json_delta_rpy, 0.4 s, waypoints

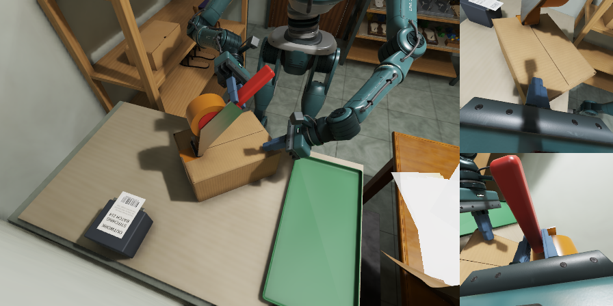R 614 -105 286, 89 41 -21, 40 -47 78, 22. L 624 -8 152, 8 -77 -63, -99 -11 0, 0. Base. Camera 1042 23 682, -55 -20 -81, -32 95 -1

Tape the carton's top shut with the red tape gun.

{"right": {"position": {"x": -31.0, "y": 38.4, "z": -40.4}, "rotation": {"roll": -9.5, "pitch": -7.7, "yaw": 0.6}, "grip": 0.00}, "left": {"position": {"x": -0.8, "y": 1.3, "z": -11.6}, "rotation": {"roll": 1.4, "pitch": 0.5, "yaw": 0.0}, "grip": 0.01}, "base": {"forward": -0.1, "left": 0.0, "turn_left": 0.0}}
